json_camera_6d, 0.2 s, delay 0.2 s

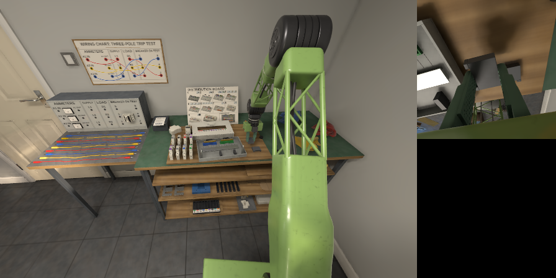R 279 14 1009, 2 84 54, 99 -8 9, 34. Base. Head 3 38. Camera 694, 0 -78 -62
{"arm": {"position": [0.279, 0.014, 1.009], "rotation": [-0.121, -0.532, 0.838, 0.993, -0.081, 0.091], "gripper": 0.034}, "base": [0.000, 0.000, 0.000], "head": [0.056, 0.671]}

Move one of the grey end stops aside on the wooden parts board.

{"arm": {"position": [0.274, 0.015, 1.040], "rotation": [-0.131, -0.457, 0.880, 0.991, -0.080, 0.105], "gripper": 0.019}, "base": [0.000, 0.000, 0.000], "head": [0.055, 0.671]}
